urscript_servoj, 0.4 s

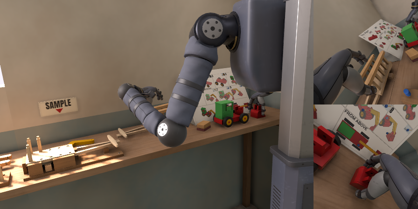R joints 21 25 -24 92 29 -65 3, 574 -194 32, 0 0 -100, 94 34 0, 67, tips 15 5 125, 24 88 125, 6 88 126, -10 40 66, -22 39 59. L joints -15 23 40 110 91 -72 -61, 420 380 159, 47 -33 -82, -67 47 -58, 72, tips 15 -3 125, 24 -90 126, 7 -90 126, -10 -40 66, -21 -38 59. Torso joints 759. Base. Camera -732 455 443, 97 -6 -24, -8 -99 -7
servoj([0.3600, 0.4301, -0.4160, 1.6122, 0.4994, -1.1261, 0.0580]) # right
rq_move(76) # right
set_thumb([0.015, 0.005, 0.125]) # right
set_index([0.024, 0.088, 0.125]) # right
set_middle([0.006, 0.088, 0.126]) # right
set_ring([-0.010, 0.040, 0.066]) # right
set_little([-0.022, 0.039, 0.059]) # right
servoj([-0.2676, 0.3968, 0.7008, 1.9277, 1.5931, -1.2505, -1.0589]) # left
rq_move(65) # left
set_thumb([0.015, -0.003, 0.125]) # left
set_index([0.024, -0.090, 0.126]) # left
set_middle([0.007, -0.090, 0.126]) # left
set_ring([-0.010, -0.040, 0.066]) # left
set_little([-0.021, -0.038, 0.059]) # left
set_torso([0.759])
set_base([0.000, 0.000, 0.0000])

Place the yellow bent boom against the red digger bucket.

servoj([0.3815, 0.4418, -0.4096, 1.6559, 0.5146, -1.1825, 0.0696]) # right
set_little([-0.021, 0.039, 0.059]) # right
servoj([-0.2720, 0.4343, 0.7177, 1.8929, 1.5738, -1.2499, -1.0153]) # left
rq_move(86) # left
set_thumb([0.015, -0.007, 0.125]) # left
set_index([0.024, -0.086, 0.126]) # left
set_middle([0.006, -0.085, 0.126]) # left
set_ring([-0.010, -0.041, 0.066]) # left
set_base([0.000, 0.000, 0.0002])
